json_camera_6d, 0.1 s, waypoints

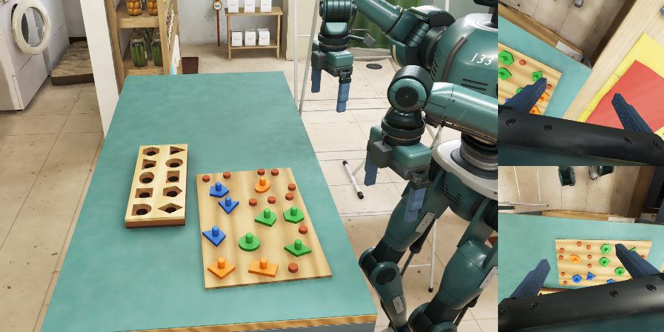R 189 -166 1168, 0 85 53, 38 49 -78, 110. L 254 54 882, 0 85 53, 38 49 -78, 110. Base. Camera 755, 0 -85 -53
{"right": {"position": [0.189, -0.166, 1.168], "rotation": [0.926, -0.201, 0.320, 0.378, 0.493, -0.784], "gripper": 0.110}, "left": {"position": [0.254, 0.054, 0.882], "rotation": [0.925, -0.202, 0.322, 0.380, 0.493, -0.783], "gripper": 0.110}, "base": [0.000, 0.000, 0.000]}

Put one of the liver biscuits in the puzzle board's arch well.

{"right": {"position": [0.189, -0.165, 1.168], "rotation": [0.926, -0.202, 0.320, 0.378, 0.493, -0.784], "gripper": 0.110}, "left": {"position": [0.254, 0.055, 0.882], "rotation": [0.925, -0.202, 0.322, 0.380, 0.493, -0.783], "gripper": 0.110}, "base": [0.002, 0.000, 0.008]}
